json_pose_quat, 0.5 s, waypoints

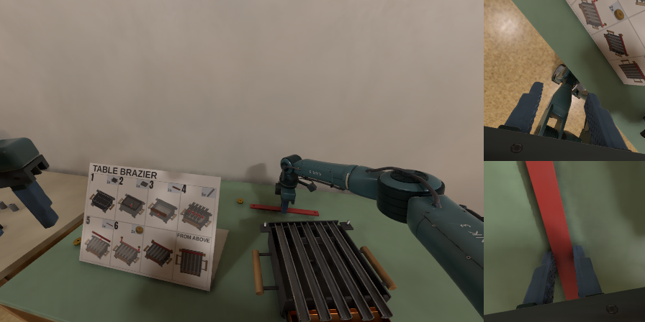R 605 -204 17, 0 1 -100, -98 20 0, 22. L 299 310 312, 0 0 -100, 41 -91 0, 50. Base. Camera 121 -5 507, 88 -5 -48, -5 -100 0
{"right": {"position": [0.605, -0.204, 0.017], "rotation": [0.003, -0.631, 0.776, 0.003], "gripper": 0.022}, "left": {"position": [0.299, 0.310, 0.312], "rotation": [0.002, 0.978, 0.208, 0.002], "gripper": 0.050}, "base": [0.000, 0.000, 0.000]}

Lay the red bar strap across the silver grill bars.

{"right": {"position": [0.568, -0.206, 0.103], "rotation": [0.000, -0.639, 0.769, 0.000], "gripper": 0.000}, "left": {"position": [0.299, 0.310, 0.313]}}
